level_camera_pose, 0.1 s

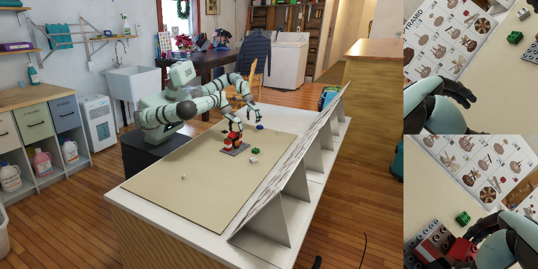R 166 564 1254, 0 100 1, 76 0 -65, 31, tips 13 16 104, 20 60 105, 5 60 105. L 291 558 1421, 0 100 0, -70 0 71, 48, tips 13 -9 104, 20 -69 105, 5 -69 105. Base. Camera 1459, -1 41 91, 100 2 0
R542641564500600501576500435031t500500500i500500500m500500500 L573639605500600500430500571048t500500500i500500500m500500500 B500500500

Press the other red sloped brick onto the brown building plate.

R541636563500600500576500435042t500494500i500506500m500507500 L572640600499600500433500574047t500499500i500499500m500501500
